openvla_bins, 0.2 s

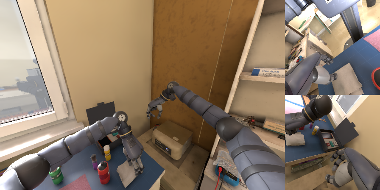R 75 141 619, 0 94 33, -99 -4 11, 28, tips 15 20 124, 21 78 125, 5 48 120, -10 38 59, -21 37 54. L -52 328 448, -3 94 35, -69 -27 67, 38, tips 15 -39 125, 21 -92 125, 4 -93 125, -10 -38 58, -21 -38 54. Base. Camera 1306, 0 -95 -33

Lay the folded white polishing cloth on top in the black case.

128 128 128 128 128 128 74 128 128 128 128 128 128 128 128 128 128 128 128 128 128 128 128 140 132 128 128 128 101 128 128 128 128 128 128 128 128 128 128 128 128 128 128 128 128 128 128
